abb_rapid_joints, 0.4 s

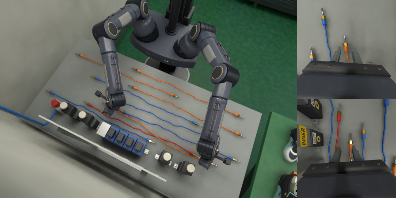R joints -10 67 17 58 -57 81 126, 613 -117 45, 3 -39 -92, -100 -7 0, 34. L joints 22 61 11 42 -54 67 79, 646 499 47, 7 39 -92, 99 -17 0, 34. Torso joints 525. Base. Camera 812 226 1060, -32 -15 -94, -43 90 0
T_ROB_R: MoveAbsJ [-9.8,67.0,16.5,57.5,-57.5,80.9,126.4], vmax, fine, tool0;
T_ROB_R: g_MoveTo 34.4;
T_ROB_L: MoveAbsJ [22.3,60.6,11.4,42.4,-54.1,67.1,79.1], vmax, fine, tool0;
T_ROB_L: g_MoveTo 34.3;
Set_torso [524.9];
Set_base [0.0,0.0,0.0];

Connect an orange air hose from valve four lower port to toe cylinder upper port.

T_ROB_R: MoveAbsJ [-9.7,67.0,16.4,57.7,-57.3,80.9,126.9], vmax, fine, tool0;
T_ROB_L: MoveAbsJ [22.0,61.7,11.1,40.7,-53.9,68.1,79.9], vmax, fine, tool0;
Set_base [-0.1,0.0,0.0];
